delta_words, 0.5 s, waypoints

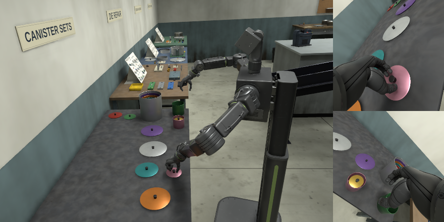R 116 635 1779, 0 100 0, -100 0 8, 44, tips 13 11 104, 20 67 105, 5 68 105, -9 34 55, -18 32 50. L -5 882 1139, 0 100 0, 83 0 -56, 28, tips 13 -18 105, 20 -59 105, 5 -58 105, -9 -34 55, -18 -33 50. Base. Camera 908, -2 41 91, 100 5 0

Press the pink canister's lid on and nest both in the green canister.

R right 0 open 1t500499500i500501500m500501500r500500500l500500500 L down 6 tipaway 0 close 16t499491500i500508500m500510500r500500500l500500500 B500500500
